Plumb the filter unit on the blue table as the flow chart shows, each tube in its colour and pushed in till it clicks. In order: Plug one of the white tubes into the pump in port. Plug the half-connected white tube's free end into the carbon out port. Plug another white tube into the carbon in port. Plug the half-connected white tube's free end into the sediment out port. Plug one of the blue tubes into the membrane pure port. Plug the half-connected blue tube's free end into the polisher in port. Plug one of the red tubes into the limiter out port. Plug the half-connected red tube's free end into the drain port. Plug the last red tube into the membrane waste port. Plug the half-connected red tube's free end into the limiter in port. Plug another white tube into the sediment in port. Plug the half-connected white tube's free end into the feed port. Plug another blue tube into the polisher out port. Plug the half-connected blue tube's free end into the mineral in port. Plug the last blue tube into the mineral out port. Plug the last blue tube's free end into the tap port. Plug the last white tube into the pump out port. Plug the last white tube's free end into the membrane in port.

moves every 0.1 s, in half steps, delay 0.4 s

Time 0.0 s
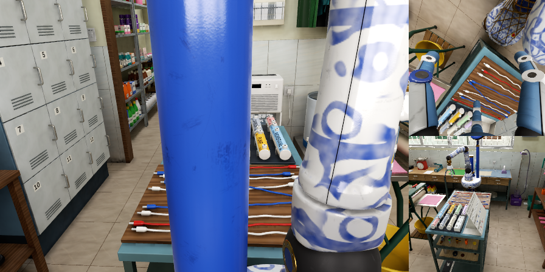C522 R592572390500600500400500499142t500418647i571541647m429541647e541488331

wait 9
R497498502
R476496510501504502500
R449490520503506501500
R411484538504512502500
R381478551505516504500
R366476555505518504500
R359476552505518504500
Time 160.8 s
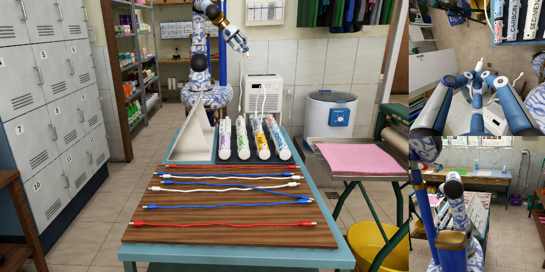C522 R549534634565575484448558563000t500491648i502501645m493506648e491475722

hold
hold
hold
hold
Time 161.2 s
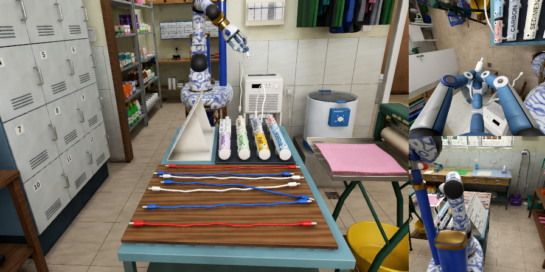C522 R549534634565575484448558563000t500491648i502501645m493506648e491475722

hold
hold
hold
hold
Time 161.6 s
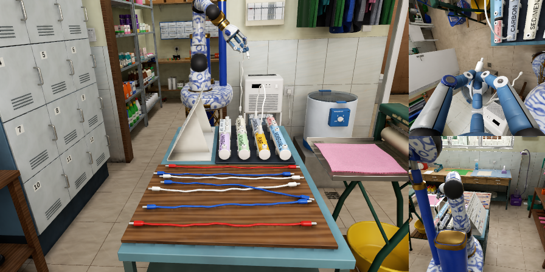C522 R549534634565575484448558563000t500491648i502501645m493506648e491475722

R490510483507498505500
R481524460518496511500
R475546429526496517500
R473564409530496520500
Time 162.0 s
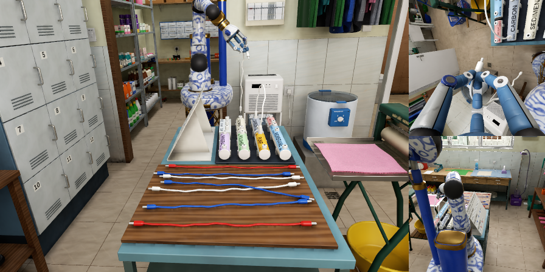C522 R549534634565575484448558563000t500491648i502501645m493506648e491475722

R479578401527496514500t500516491i486492490m519487487
R490586399519498509500t500519489i484490487m522486484
R502590400515500505500t500521487i481489485m524484481
R510592402512500505500t500524485i478487482m527483478
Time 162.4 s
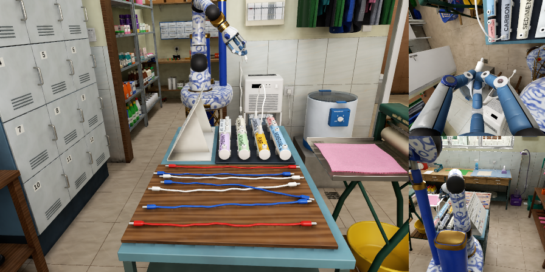C522 R547538629561579491445550566000t500491648i502501645m493506648e490473708

R519594406513500502500t500526483i476486478m529481474
R528592409513502502500t500528481i474485475m532480471
R537594413515502503500
R545596414518502503500
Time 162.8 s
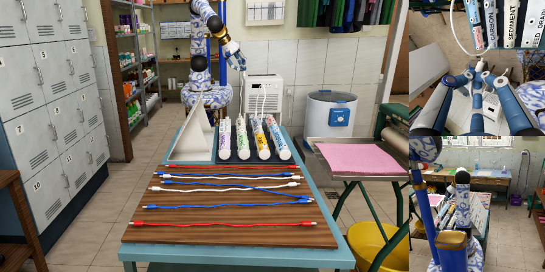C522 R543557606553584509438531573000t500491648i502501645m493506648e488479675

R545592423518502503500
R542588434516502504500
R538578454513502502500
R530570471507502500500
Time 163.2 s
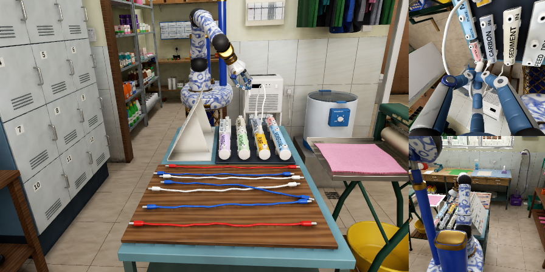C522 R548576587551584519438521575000t500491648i502501645m493506648e492496647

R519550484504500500500
R512530493t500525484i476486479m529481475
R508516498t500519489i483490487m522485483
Rt500515492i488493492m516488489
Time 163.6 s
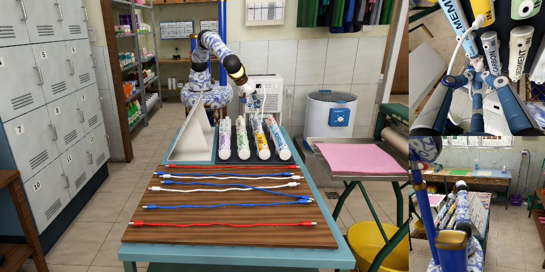C522 R556595574549582530437509577000t500492648i502501645m493506648e501522629

R500500500500502500500
Rt500515492
hold
hold
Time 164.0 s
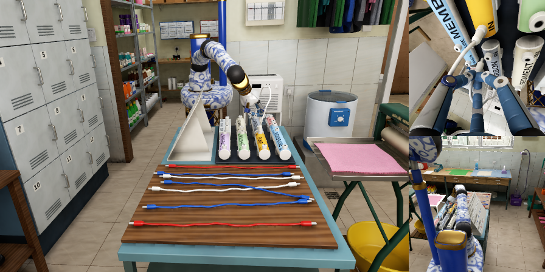C522 R559603571548581532437507577000t500491648i502501645m493506648e503531626

hold
R490506506506500494500
R484512512511500491500
R486514513
R500510512503500498500
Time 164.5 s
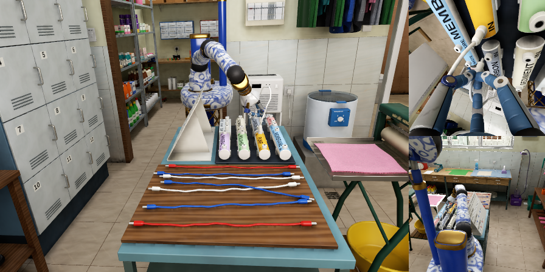C522 R559603571549581532438507578000t500491648i502502645m493506648e503531626

R506508510
R505508509
R502508503
R499508503t500516491i487492490m518487487
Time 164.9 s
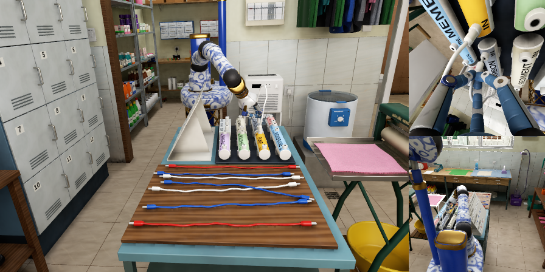C522 R557605573552578535438506578000t500491648i502502645m493506648e501532625

R499510498t500519489i484491488m521485484
R499512498t500521487i481489485m524484481
Rt500523485i479488482m527482478
Rt500526483i477486479m529481474
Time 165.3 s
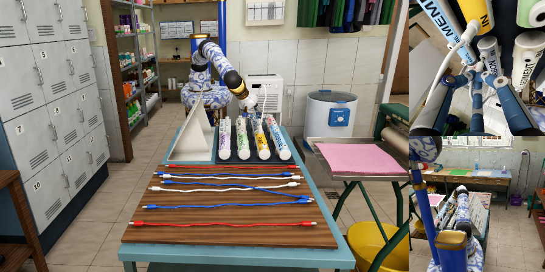C522 R558606575552577535438506578000t500491648i502501645m493506648e501531625

Rt500528481i474485476m532480471
Rt500526482i476486478m531480473
Rt500523486i480488483m526483478
R501504502t500519489i484490488m522486484
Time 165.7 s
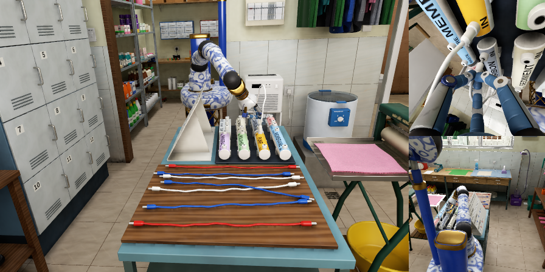C522 R557606574553577535438506578000t500491648i502501644m493506648e501532625

R501500502501498502500t500514492i489493492m517488488
R505490501501496502500t500514493i490494493m516489489
R510484501501494502500t500515492i489493492m517488488
R512484500500494500500t500516491i487492491m518487487
R512490500500494500500i486492490m519487486
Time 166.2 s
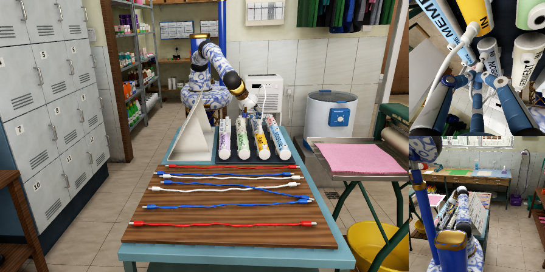C522 R558606574552577536438506578000t500492647i502501644m493506648e501532625

R507494500t500515492i489493492m517488488
hold
hold
R500500500
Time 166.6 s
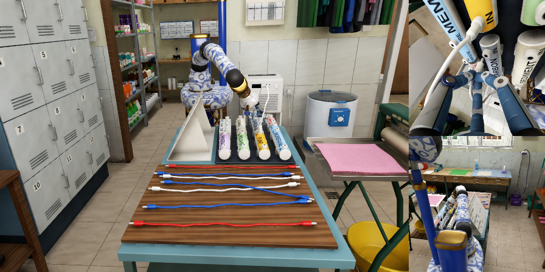C522 R559604575551578538435505576000t500491648i502501644m493506648e503533625

hold
R495502499
R482508492502500499500
R477512488
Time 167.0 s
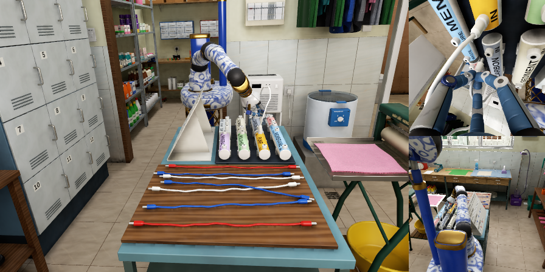C522 R560603575550578539434505575000t500491648i502501644m493506648e503534625

R486512496502500499500
R500510507
R507508512
R506508510
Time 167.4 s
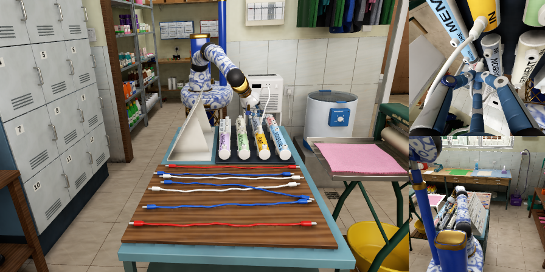C522 R559604574550578539434505575000t500491648i502501644m493506648e503535625

R502506503
R499506498
R498506497t500516491i488493491m518488487
R498506497t500518489i485491488m521486484
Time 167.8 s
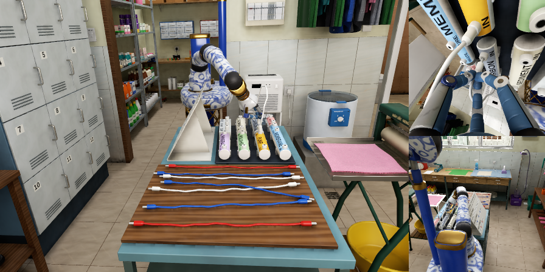C522 R558606575550577539434505575000t500491648i502501644m493506648e502535624

Rt500521487i482489486m524484481
Rt500523486i479488483m527482478
Rt500525484i477486480m529481475
Rt500527481i474485476m532480471
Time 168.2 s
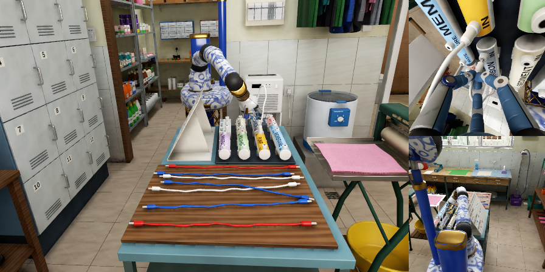C522 R558607575551577539434505575000t500491648i502501644m493506648e502536624

R500506500
R500510500i475485477
R499514498t500526483i476486479m531480473
R499516498t500524484i478487481m529482476
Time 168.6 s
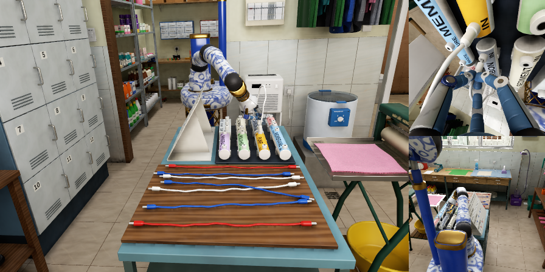C522 R557607574551577539434505575000t500492647i501501644m493506648e502536624

R499516498t500523486i480488483m527483478
R499518498t500519489i484490488m523486483
R500522500t500515492i489493493m518489488
R498524501t500510495i495496497m513492492
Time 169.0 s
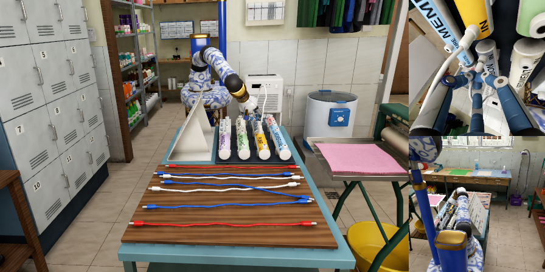C522 R557609574551577539434505575000t500492647i501501644m493506648e502537624

R501524502t500508496i498498499m510494494
R500524500
R500500500
hold
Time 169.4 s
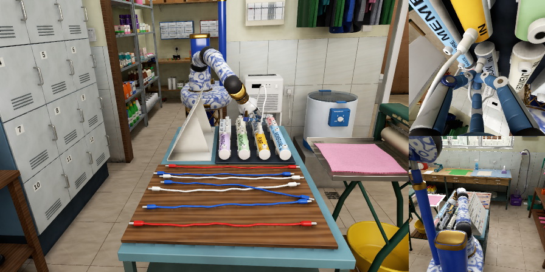C522 R557611574551577539434505575000t500491648i500501643m492505648e502539623

hold
Rt500509496
hold
hold
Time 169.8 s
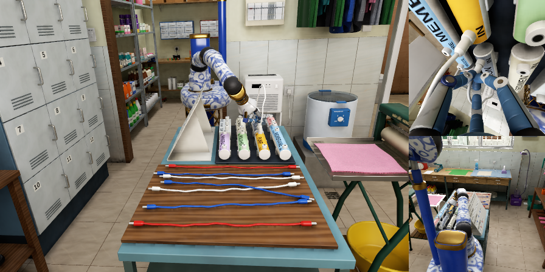C522 R557611574551577539434505575000t500491648i500502643m490506648e502540623

hold
R503502501t500507496i500498500m510493494
R503504501t500499498i507502502m503498497
Rt500491499i515507503m495502498
Rt500488499i518509503m492504498
Rm491504499
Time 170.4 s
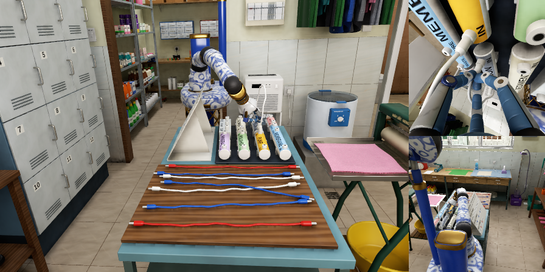C522 R557611574550577539434505575000t500491648i500502643m490507648e502539623

Rt500493500m492503500
Rt500495500i503501501m497501500
Rm500500501
R496494498m501500500
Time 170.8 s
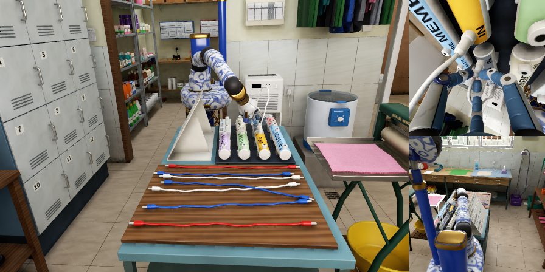C522 R557611574550577539434504575018t500482646i514508646m485509646e502539623

R493488495m501500500
R483474487t500500501
R472460488498496501500
R459450517495484503500t500501500
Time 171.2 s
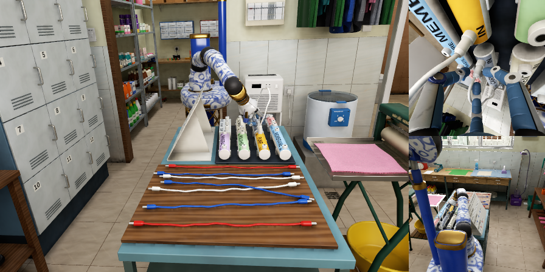C522 R557611574550577539434504575028t500477646i519511647m481511647e502539623

R453446555491470508500
R450450589485460511500t500501500
R451456610484454512500t500501500
R450458620482450513500
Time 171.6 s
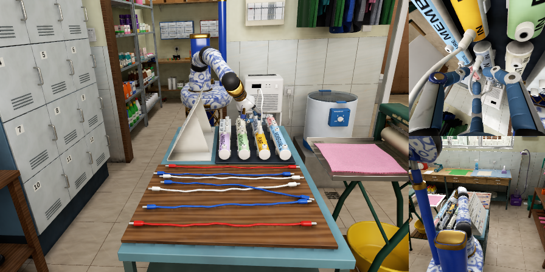C522 R553605572549578540433505574028t500477647i519510647m481511646e501539623

R452460623482448513500
R456464627483444515500
R461472627481442516500t500497500i502502500m498501500
R473488625478436518500e506424601
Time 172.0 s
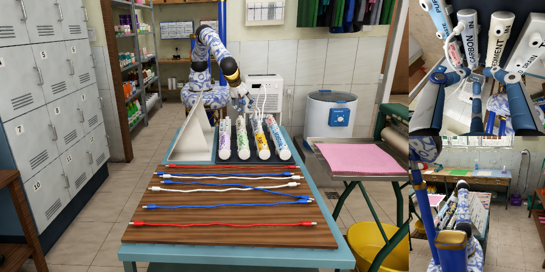C522 R542596591532585542414507551027t500478647i519510647m481511646e498513633

R488504623476432519500t500498500e510440596
R504520614476430519500
R518534603476432519500
R528548592476432519500
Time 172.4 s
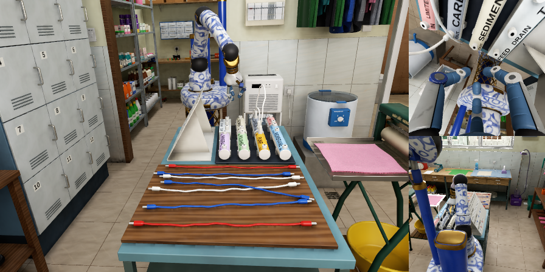C522 R533590617508593537401503514029t500477647i519511647m481511646e497491653

R537558583477434516500
R547572572477434516500
R551584560479438515500
R556592541481446511500
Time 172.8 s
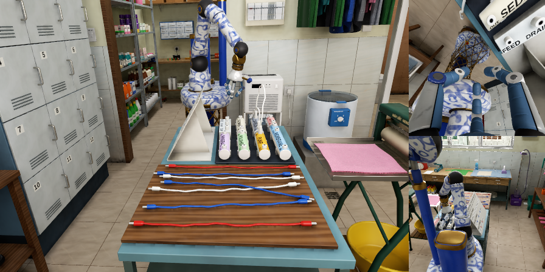C522 R534595639482597516407488466032t500476647i521512647m479512647e501481671

R556596521483456507500
R557598502485466506500
R556596488489474504500
R554596482490476503500e589584485
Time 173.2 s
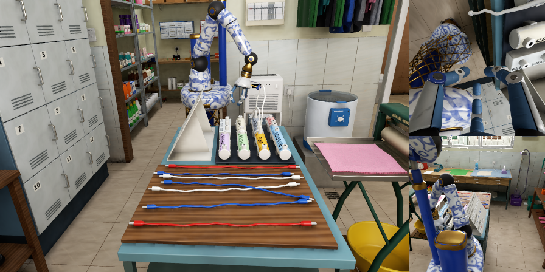C522 R541609651470595492430472435032t500476647i521512647m479512647e515484674

R549588481492480502500
R539570484492484502500
R526546489494490501500
R512522493
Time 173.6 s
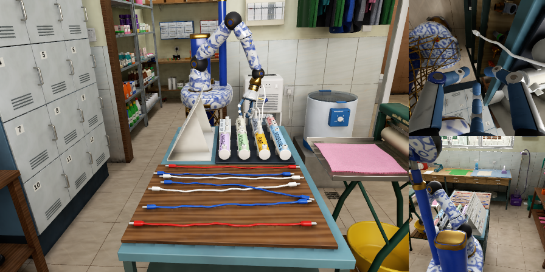C522 R555631651468591474453461421032t500476647i521512647m479512647e537498671

R502506496499498498500
hold
R499498498
R500502496
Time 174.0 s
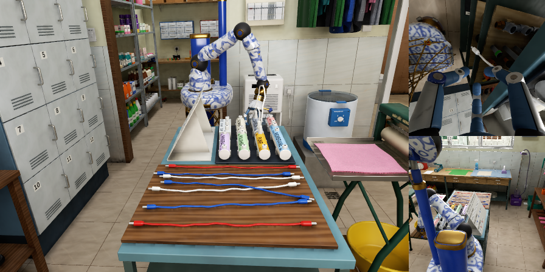C522 R562644649469589467462457418032t500476647i521512647m479512647e550512669

R499516491505502497500
R498532485509502495500
R495554475515502494500
R493566472515504494500
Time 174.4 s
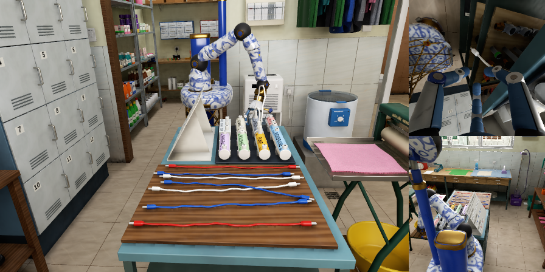C522 R562644649470589466463457418032t500476647i521512647m479512647e550513670

R489568474513502495500
R488560479507500496500
R486554485e508544482
R487548489t500504500i497498500m503499500
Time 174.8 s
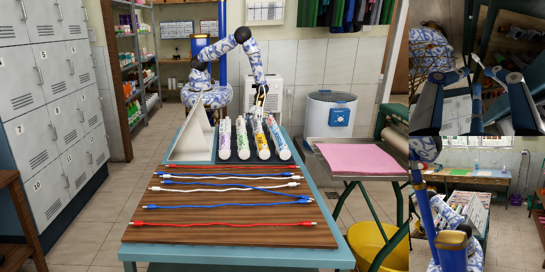C522 R562653645472592474460464416032t500476647i521512647m479512647e550518665

R490538492t500505500i495497500m504498500
R493524495t500505500m504498500
R495512496t500505500i495497500m504497500
R499502498t500505500i495497500m504497500
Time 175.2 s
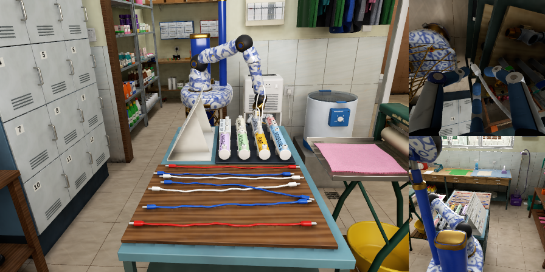C522 R559665641473594478459469414032t500476647i521512647m479512647e551528658

Rt500505500i495497500m504497500
Rt500505500i495497500m505498500
Rt500505500i499499500m501500500
Rt500506497i491495495m508496496
